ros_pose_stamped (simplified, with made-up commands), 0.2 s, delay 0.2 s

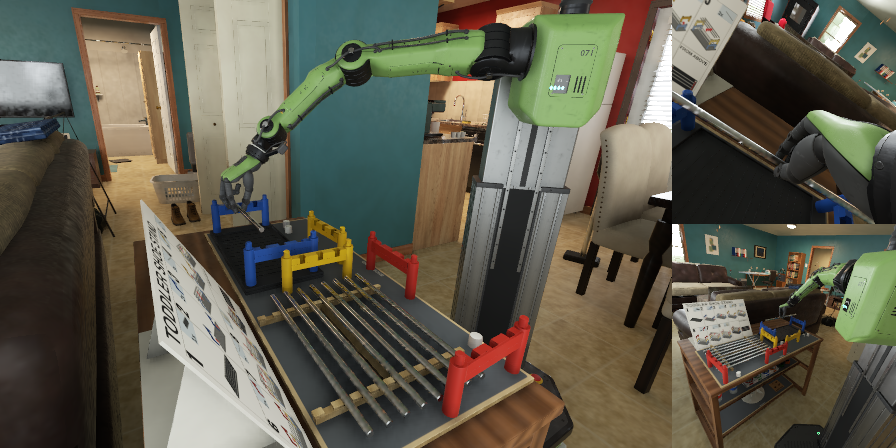R 266 -771 154, 3 1 -100, 69 -73 2, 7, tips 14 36 125, 22 57 127, 4 58 125, -10 40 66. Base. Camera 1087 -311 441, -92 -21 -34, -24 97 3
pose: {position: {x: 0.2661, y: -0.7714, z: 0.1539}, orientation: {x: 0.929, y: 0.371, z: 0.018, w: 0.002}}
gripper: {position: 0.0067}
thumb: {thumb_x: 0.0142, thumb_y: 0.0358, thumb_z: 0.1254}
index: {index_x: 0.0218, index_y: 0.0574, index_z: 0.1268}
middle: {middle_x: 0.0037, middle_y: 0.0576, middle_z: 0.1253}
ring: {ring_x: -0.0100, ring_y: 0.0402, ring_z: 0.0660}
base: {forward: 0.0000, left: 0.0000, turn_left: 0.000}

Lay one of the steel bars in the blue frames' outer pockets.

pose: {position: {x: 0.2670, y: -0.7727, z: 0.1530}, orientation: {x: 0.929, y: 0.371, z: 0.017, w: 0.001}}
gripper: {position: 0.0000}
thumb: {thumb_x: 0.0138, thumb_y: 0.0516, thumb_z: 0.1201}
index: {index_x: 0.0211, index_y: 0.0495, index_z: 0.1243}
middle: {middle_x: 0.0043, middle_y: 0.0491, middle_z: 0.1215}
ring: {ring_x: -0.0100, ring_y: 0.0402, ring_z: 0.0654}
base: {forward: -0.0316, left: -0.0008, turn_left: 0.050}
